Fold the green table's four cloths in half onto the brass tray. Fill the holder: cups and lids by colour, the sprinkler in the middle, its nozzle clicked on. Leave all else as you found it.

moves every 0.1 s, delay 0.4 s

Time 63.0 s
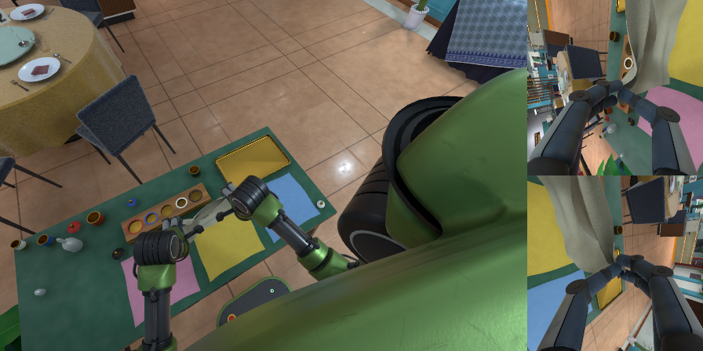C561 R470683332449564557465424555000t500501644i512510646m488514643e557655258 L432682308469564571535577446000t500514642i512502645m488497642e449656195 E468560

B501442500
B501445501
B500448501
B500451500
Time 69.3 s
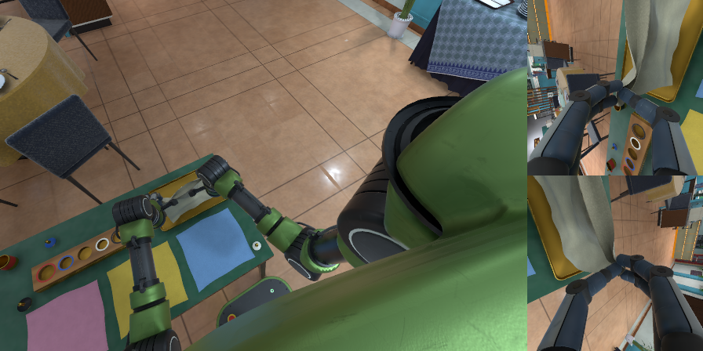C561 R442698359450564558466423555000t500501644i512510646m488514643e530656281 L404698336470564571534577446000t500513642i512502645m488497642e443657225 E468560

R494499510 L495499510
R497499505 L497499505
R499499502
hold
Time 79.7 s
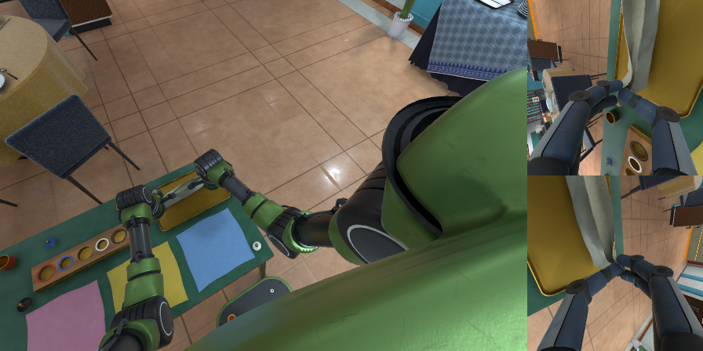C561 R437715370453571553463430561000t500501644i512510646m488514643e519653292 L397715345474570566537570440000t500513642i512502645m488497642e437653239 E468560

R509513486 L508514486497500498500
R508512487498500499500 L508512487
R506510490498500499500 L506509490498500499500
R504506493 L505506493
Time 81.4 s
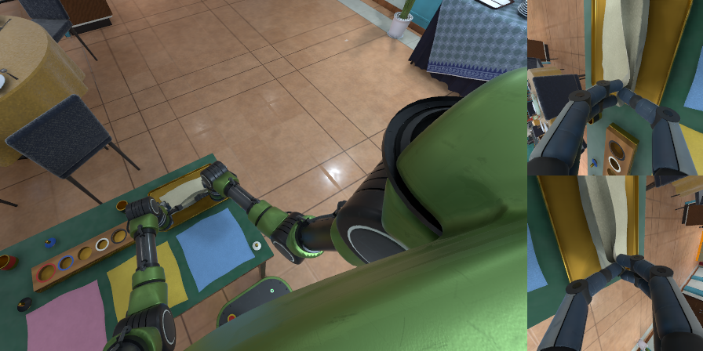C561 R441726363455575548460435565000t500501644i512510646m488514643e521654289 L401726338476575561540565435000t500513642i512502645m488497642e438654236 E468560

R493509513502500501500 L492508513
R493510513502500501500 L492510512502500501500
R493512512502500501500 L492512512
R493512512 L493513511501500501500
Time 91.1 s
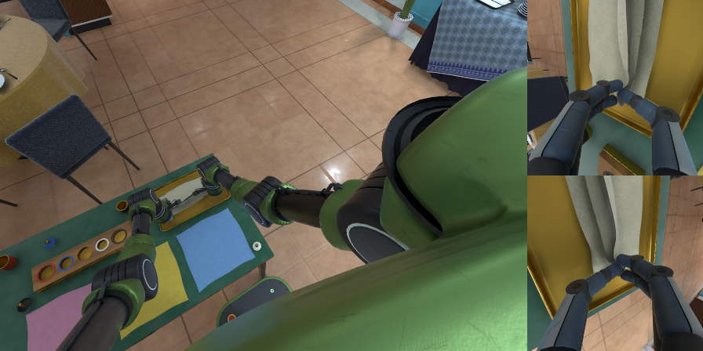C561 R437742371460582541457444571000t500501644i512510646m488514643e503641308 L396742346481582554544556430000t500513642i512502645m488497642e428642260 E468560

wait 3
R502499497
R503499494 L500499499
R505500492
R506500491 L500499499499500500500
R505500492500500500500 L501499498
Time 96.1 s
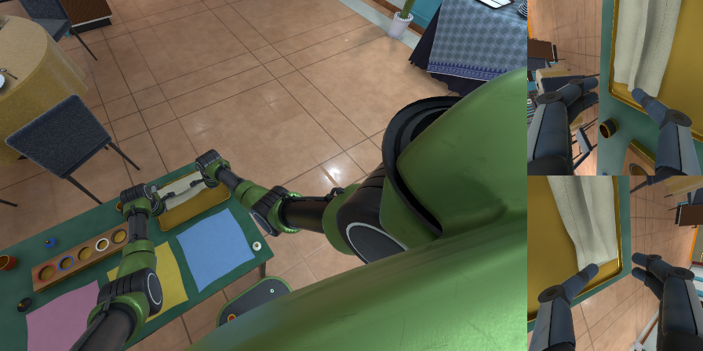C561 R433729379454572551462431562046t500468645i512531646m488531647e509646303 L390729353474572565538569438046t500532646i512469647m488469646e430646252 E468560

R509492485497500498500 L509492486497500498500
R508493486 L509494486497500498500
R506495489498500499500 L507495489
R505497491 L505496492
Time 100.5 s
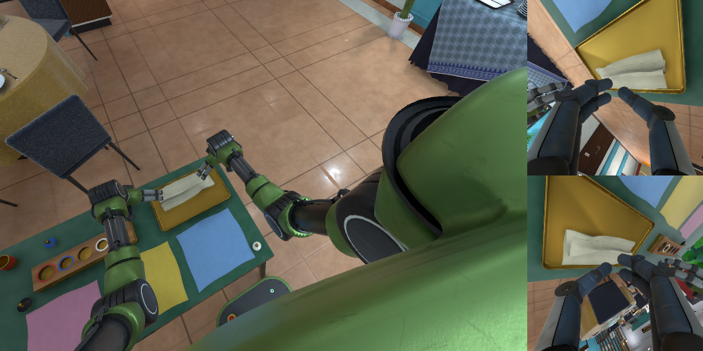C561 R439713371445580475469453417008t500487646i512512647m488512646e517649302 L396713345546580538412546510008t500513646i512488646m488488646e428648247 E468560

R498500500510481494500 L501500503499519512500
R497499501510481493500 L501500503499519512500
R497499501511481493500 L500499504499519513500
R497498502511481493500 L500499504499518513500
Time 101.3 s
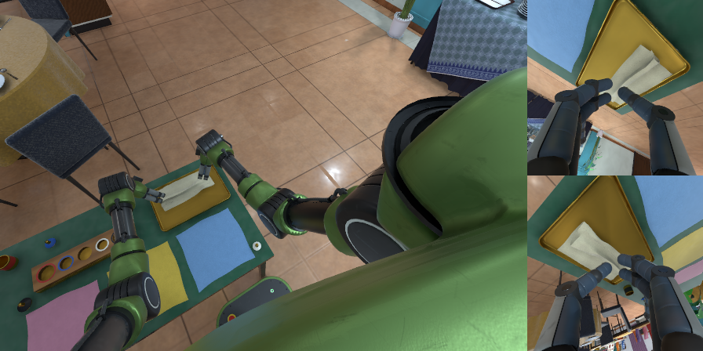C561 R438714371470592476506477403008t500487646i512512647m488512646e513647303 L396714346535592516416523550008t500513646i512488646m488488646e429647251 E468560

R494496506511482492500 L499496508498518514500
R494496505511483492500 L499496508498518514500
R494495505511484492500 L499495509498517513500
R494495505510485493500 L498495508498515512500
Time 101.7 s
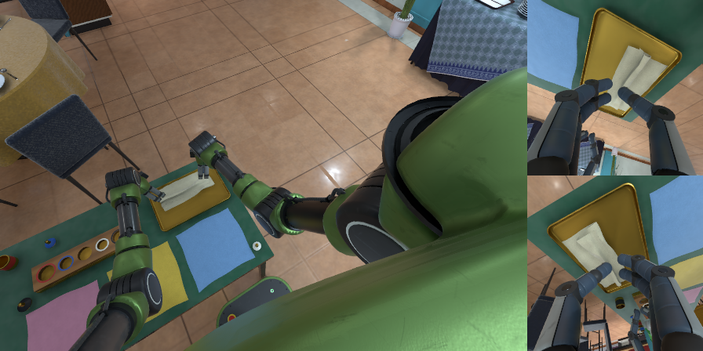C561 R436714373483597483526488404008t500487646i512512647m488512646e510646303 L396714348523597507426512566008t500513646i512488646m488488646e430646253 E468560

R495495505508488494500 L498495507498511509500
R497497503505492496500 L499497504499508507500
R499498501503496498500 L500498502
R500499500 L500499500
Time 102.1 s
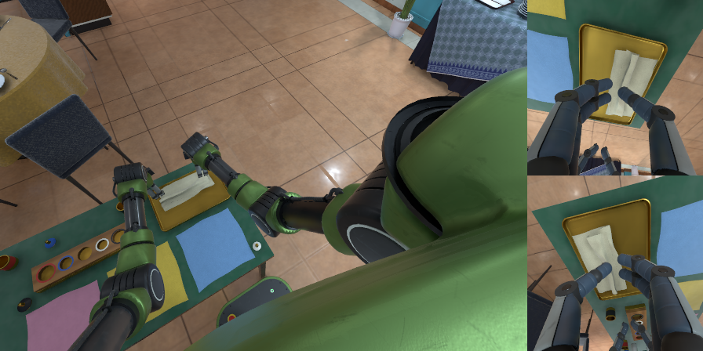C561 R435713375494599492542496409008t500487646i512512647m488512646e508645303 L395713351509600502438504579008t500513646i512488646m488488646e431645255 E468560

R500499499501499500500
R501499499
hold
hold
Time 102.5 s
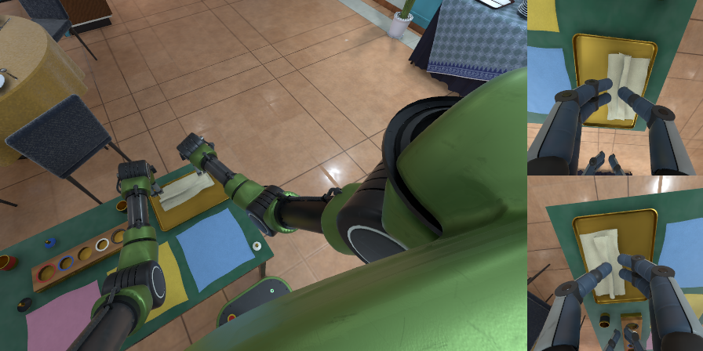C561 R433712377500600499552500415008t500487646i512512647m488512646e506644303 L394712353500600500447500585008t500513646i512488646m488488646e432644257 E468560

R501501500 L501501499
R501506499e497505503 L501506499e499506503
R500514499e497514503 L501515499e499514503
R500524499e497521502 L501524499e499521503
R500529499e497523503 L500529499e499524503
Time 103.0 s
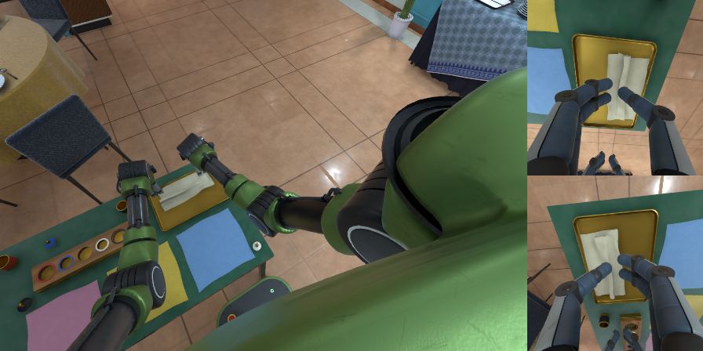C561 R433712377500600500553500415008t500487646i512512647m488512646e506644303 L394712353500600500447500585008t500513646i512488646m488488646e432644257 E468560

R501530499e497524503 L500530499e498524503
R501528499e498524502 L500528499e499524503
R501525499e498524502 L501525499e499524503
R501523499e498524502 L501523499e499524502
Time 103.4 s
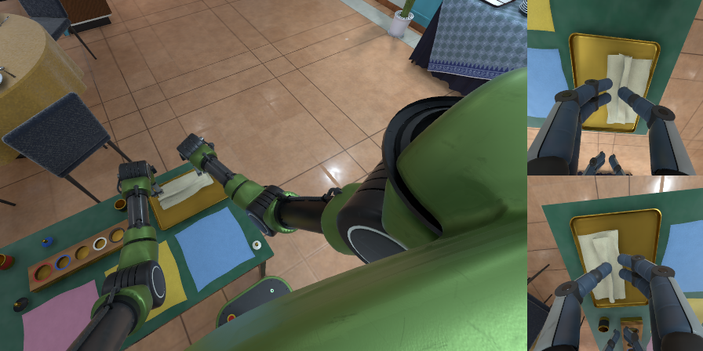C561 R433713377500600500553500415008t500487646i512512647m488512646e506643303 L394713353500600500447500585008t500513646i512488646m488488646e432643257 E468560

R501523499e498524502 L501523499e499524502
R501524499e498524502 L501524499e499524502
R501524499e498524502 L500523499e499524503
R501520499e498524502 L500520499e499524502
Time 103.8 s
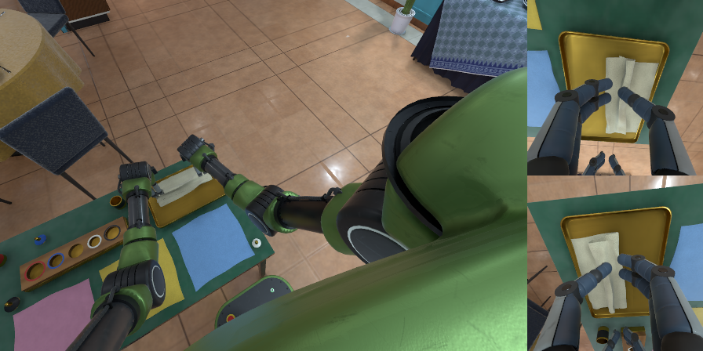C561 R433714377500600500553500415008t500487646i512512647m488512646e506643303 L394714353500600500447500585008t500513646i512488646m488488646e432643257 E468560

R500513499e499519501 L500512499e499519502
R500505499
L501501499
R501499499
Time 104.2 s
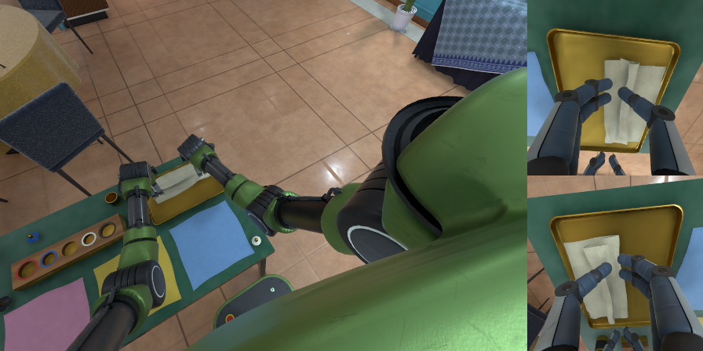C561 R433713377500600500552500415008t500487646i512512647m488512646e506643303 L394714353500600500447500585008t500513646i512488646m488488646e432643257 E468560

hold
hold
R500502499t500505500i500495500m500496500 L500502499
R499505499 L500504498
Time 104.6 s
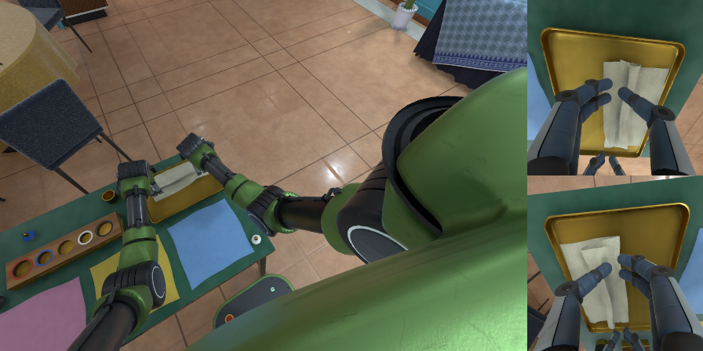C561 R433712377500600500552500415008t500487646i512512647m488512646e506644303 L394712353500600500447500585008t500513646i512488646m488488646e432644257 E468560

R498509499t500506500i500495500m500496500 L500508498
R497511499t500505500i500495500m500496500 L500511497
R497513499m500496500 L499513497
R497513499500500500500t500503499i500497499m500498500 L499513497
R497513499t500511495i500492496m500493497 L499512497
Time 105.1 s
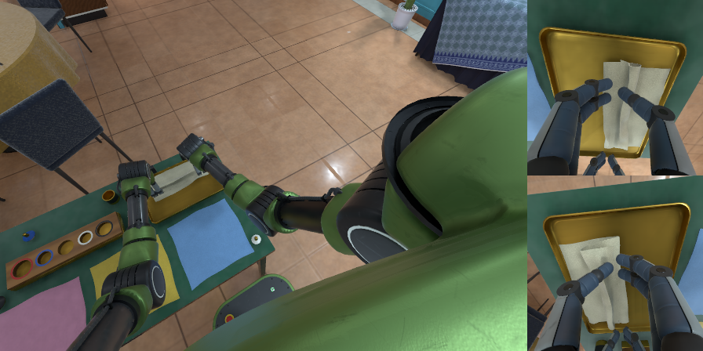C561 R433713377500600500553500415002t500490646i512509647m488510646e505644303 L394713353500600500447500585008t500513646i512488646m488488646e432644257 E468560

R497511499t500515492i500488494m500489495 L500511497
R498509499t500518489i500485492m500486493 L500508497
R499505499t500513493i500489495m500490496 L500506498
R500502499t500518489i500484492m500486493
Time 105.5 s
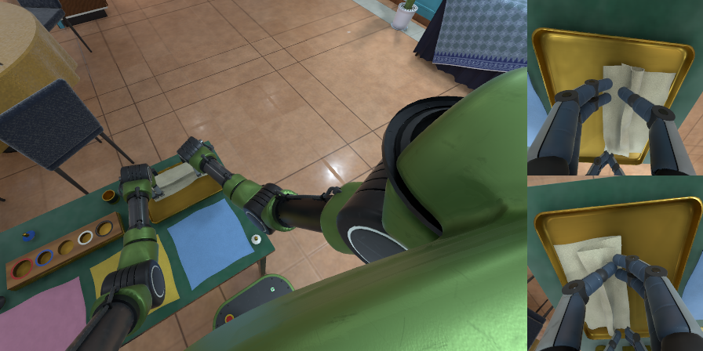C561 R432717377500600500552500415000t500494646i512505647m488506646e504643304 L393717352500600500447500585008t500513646i512488646m488488646e431644257 E468560

R500501499t500520488i500482491m500484492
Rt500520487m500484491
Ri500483491
hold
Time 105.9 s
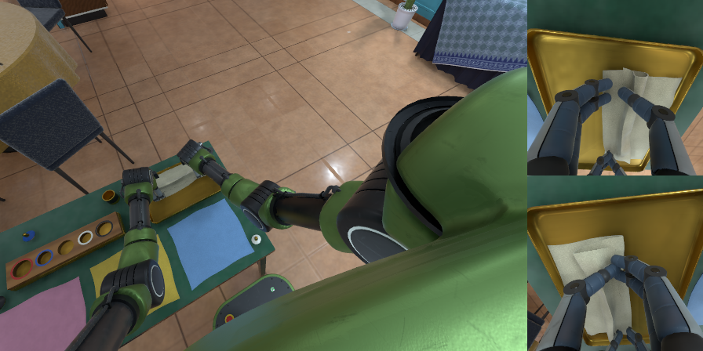C561 R431720377500600500552500415000t500499643i512503646m488503645e502642306 L393720352500600500447500585008t500513646i512488646m488488646e431644258 E468560

Rt500519488m500485492
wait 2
R501500499 L501500499
L500501499
R501501499 L500502499
hold
R501501499 L501501499
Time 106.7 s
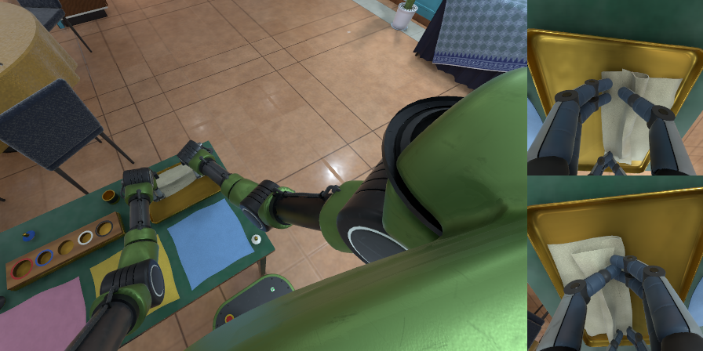C561 R431721377500600500552500415000t500500643i512502645m488502645e502642306 L393721352500600500447500585008t500513646i512488646m488488646e431644258 E468560

L501501499
L501502499
hold
Lt500501500
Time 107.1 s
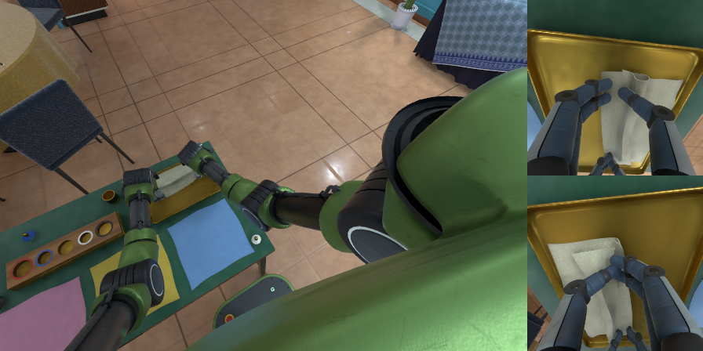C561 R431721377500600500552500415000t500500643i512502645m488502645e502641306 L393721352500600500447500585008t500513646i512488646m488488646e431644258 E468560

hold
hold
hold
Lt500502500
Lt500502501
hold
L501501499t500502501
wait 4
Lt500503501
hold
hold
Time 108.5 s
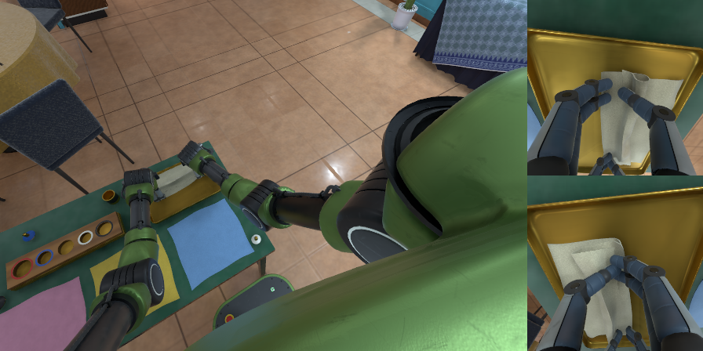C561 R431722377500600500552500415000t500500643i512502645m488502645e502641306 L393722352500600500447500585008t500513645i512488646m488488646e431643258 E468560

hold
hold
hold
Lt500503502
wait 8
Lt500503501
hold
hold
hold
hold
R500499499t500517489i500485491m500486492
R500498499t500508495i500493496m500494497 Lt500503500
Rt500495501i500504500m500504501
Rt500488502i500509501m500508501
Rt500489502m500508501
Ri500507501m500506501 Lt500502501
Lt500497499i500503499m500503499
Lt500495498i500505498m500505498
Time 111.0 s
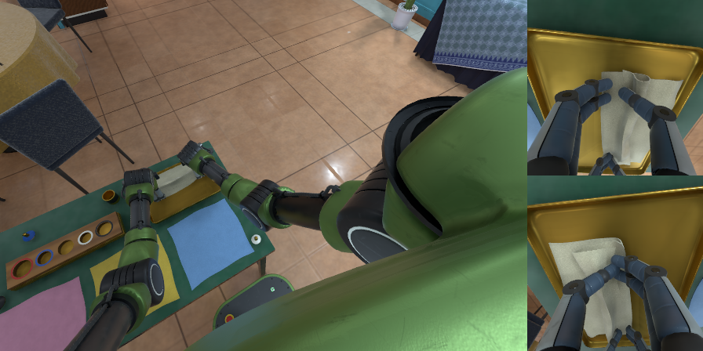C561 R431721377500600500552500415000t500497643i512504645m488504645e502641306 L393722352500600500447500585008t500513645i512488646m488488646e431643258 E468560

Lt500495498
hold
Lt500499500i500501500m500501500
Li500500501m500499501
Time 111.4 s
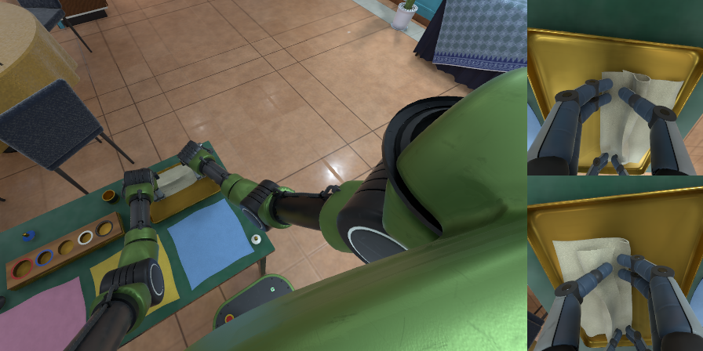C561 R431721377500600500552500415006t500488645i512511646m488511646e502641306 L393722352500600500447500585006t500512645i512489646m488489646e431643258 E468560

R501500499 Lt500501501i500499501
R501501499 L500501499
Lt500502501
R501501500
Li500498501m500499501
hold
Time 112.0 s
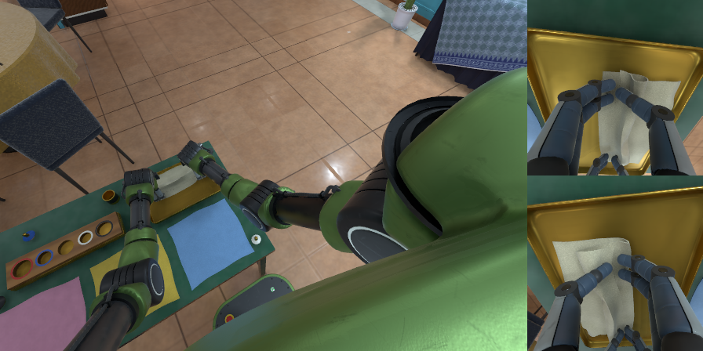C561 R431721377500600500552500415007t500487645i512511646m488511646e502642306 L393722352500600500447500585000t500509644i512492645m488492645e431643258 E468560

Rt500500501m500501501 Lt500503502m500498501
hold
hold
L501501498m500499500
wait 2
Rt500496500i500503500m500504500
Rt500485500i500511500m500514500 Lt500507501i500494501m500494501
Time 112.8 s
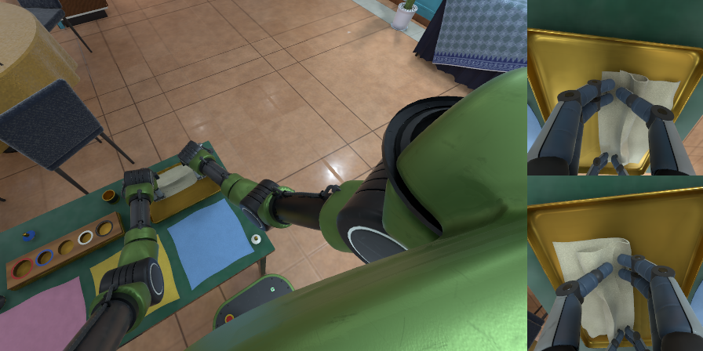C561 R431722377500600500552500415006t500488646i512511646m488511647e502641306 L393722352500600500447500585001t500509644i512491646m488491646e431643259 E468560

Rt500474499i500519500m500525499 Lt500518502i500483502m500484502
Rt500468498i500523500m500531498 Lt500525501i500477501m500477501
Rt500473498i500516500m500528498 Lt500524501i500476500m500477500
R500500499t500482498i500508500m500507500 Lt500520500i500482499m500485499
R500500499m500496501 Lt500514499i500492499m500494499
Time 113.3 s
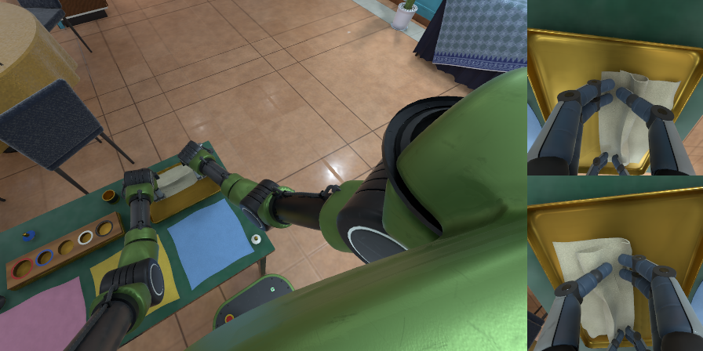C561 R431722377500600500552500415012t500485645i512514646m488514647e502641306 L393722352500600500447500585003t500510644i512491646m488490646e431643258 E468560

Rt500502501m500492501 Lt500510500i500498500
R500500499t500511502
Rt500513502
R500501499t500511501 Lt500501500i500501500
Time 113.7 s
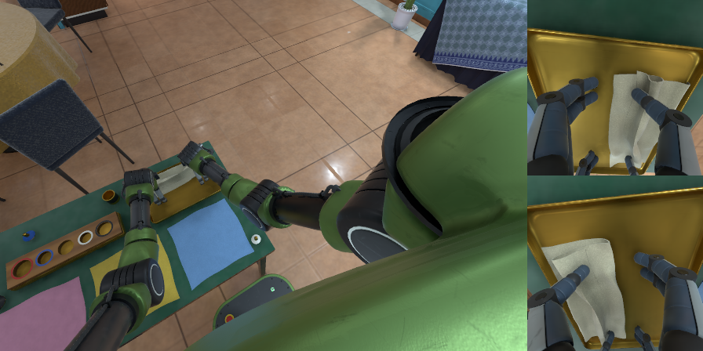C561 R431722377500600500552500415069t500453643i512535646m488544645e502641306 L393722352500600500447500585051t500534645i512466647m488466647e431644258 E468560

Rt500508501 Lt500499500
Rt500506501 Lt500497501
Rt500505501 Lt500496501
R502501498 Lt500496501
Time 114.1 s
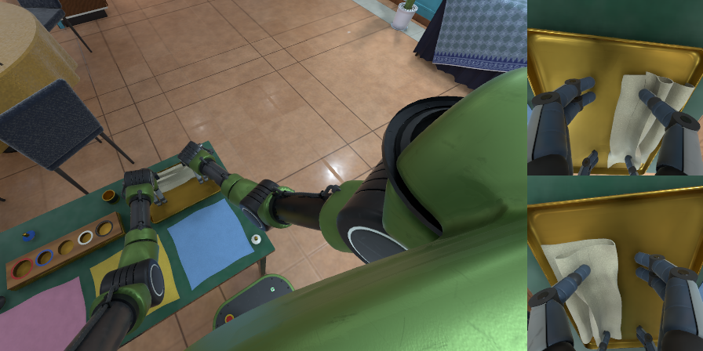C561 R431722377500600500552500415060t500458645i512535646m488536646e502641306 L393722352500600500447500585061t500543645i512464647m488465646e431644258 E468560

Rt500502500 Lt500495500
Rt500501500 Lt500495500
Rt500499500 Lt500495500
L501501499
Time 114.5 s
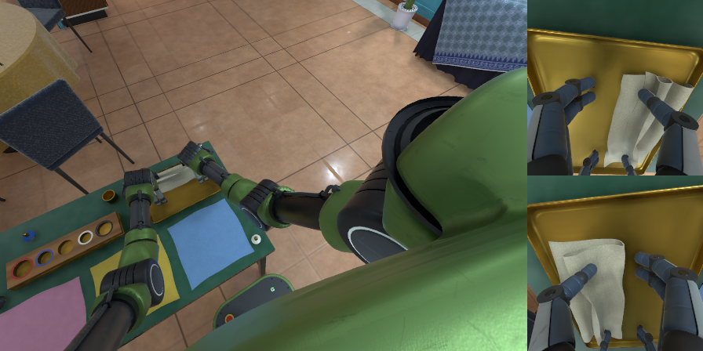C561 R430722377499600501552501415052t500466646i512535646m488536646e501641306 L393722352500600500447499585059t500541645i512465647m488465646e431644258 E468560

Lt500497500
Rt500498500
hold
R501501499t500498500
Rt500497500
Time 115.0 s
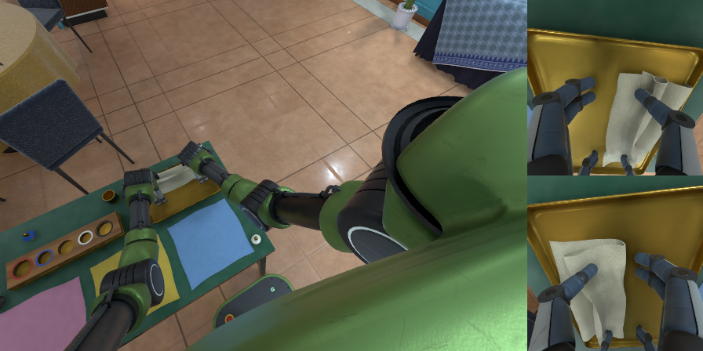C561 R430722377500600500552501415052t500466646i512535646m488536646e502641306 L393722352500600500447499585054t500536645i512465647m488465646e431644258 E468560

hold
hold
Rt500498500 Lt500499501
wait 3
Rt500498501 Lt500501500
R501501499 L501501498
Rt500499501
hold
hold
R502502498 L501501498
R503501496 L502501495t500500499
R505501493 L504501493
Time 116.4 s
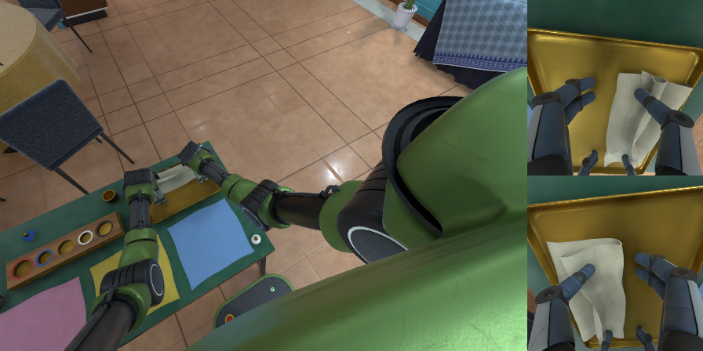C561 R430722377500600500552501415055t500463646i512535646m488536646e502641306 L393722352500600500447500585054t500536646i512465647m488465646e431644258 E468560

R506501491 L505501491
R507501490 L506500490
R507500489t500502499 L506500490
R506501489 L506500490
R506501490 L506501491t500499501
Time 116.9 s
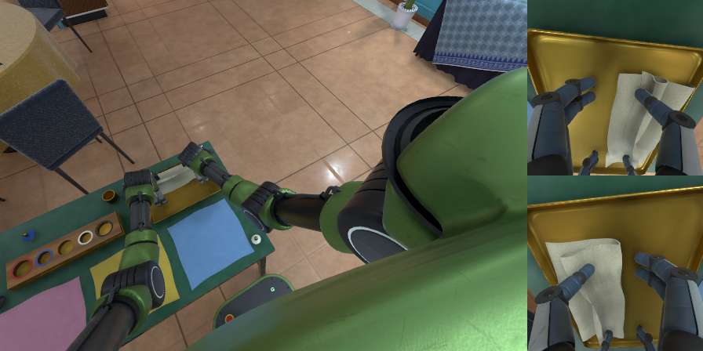C561 R431722376499600500552501415057t500462646i512535646m488536646e503642305 L393722351500600500447500585055t500537645i512465647m488465646e431644257 E468560

R505500492t500501500 L505501492
R504500494t500501500 L504500493
R503500496
L502501497
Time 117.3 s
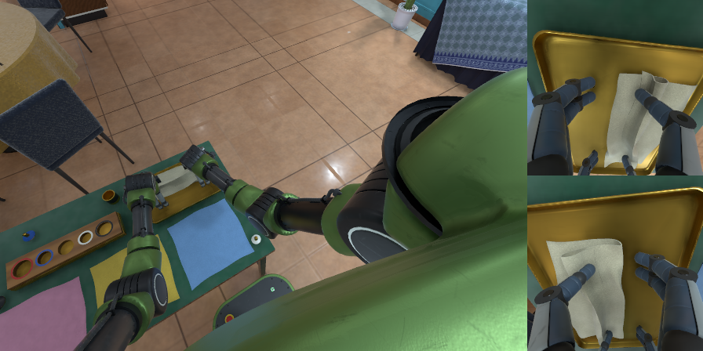C561 R433722373500600500552500415055t500463645i512535646m488536646e505645302 L395722348500600500447500585055t500537645i512465647m488465646e433646254 E468560

hold
hold
R501496499t500508500i500495500m500493500 L500497499t500494500i500507500m500505500
R500491499t500510500m500489500 L500492499t500495500i500510500
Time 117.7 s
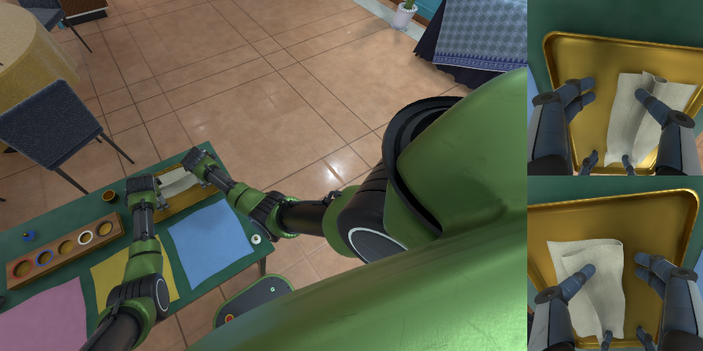C561 R434722371500600500552500415055t500463645i512535646m488536646e507646301 L396722346500600500447500585055t500537646i512465647m488465646e434648251 E468560

R499485501t500505500i500495500 L499486501t500495500i500505500m500505500
R496481504500500499500t500504500i500495500m500496500 L497482504499501500500t500494500i500505500m500505500
R493483510i500495500m500498500 L495483509i500503500m500505500
R490487514t500501500i500499500 L492487513t500498500i500501500m500501500
R489493517t500504499i500497499m500496499 L490492517t500495498i500505499m500504499
R488495518t500501500i500498500m500499500 L490495517t500499500i500501500m500502500
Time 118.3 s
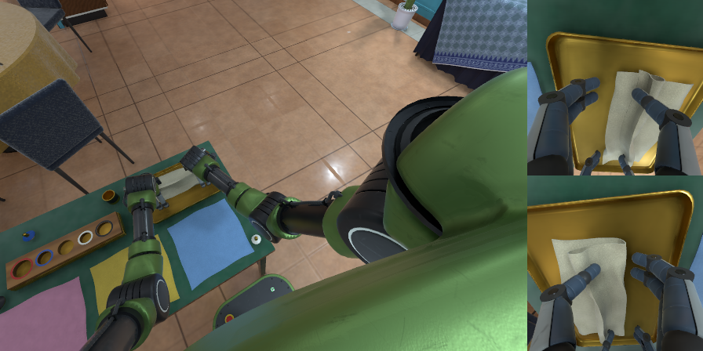C561 R434720371500600500552500415041t500471645i512531647m488528646e508646300 L396720346500600500447500585044t500532646i512472647m488469647e434648251 E468560

R488497517t500503500i500497500m500498500 L490497517t500496499i500502499
R489497515t500499501i500499501m500501501 L492497514t500501501i500499501
R492498512 L494498511
R495498508 L496499507501500500500
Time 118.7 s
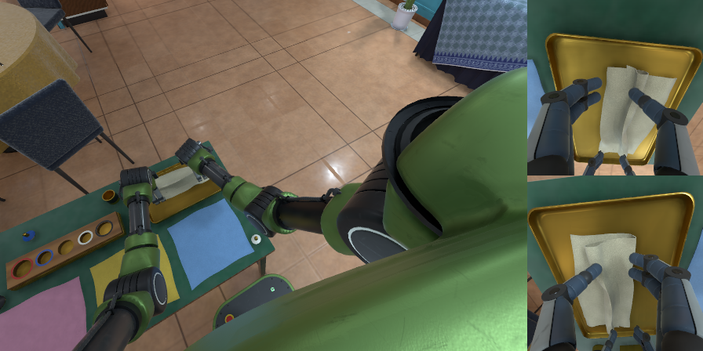C561 R431715375501600500552499415036t500473645i512527646m488526646e504643304 L394715350500600499448501585037t500527645i512474646m488473646e432646255 E468560

L498499504
R500499501
hold
hold
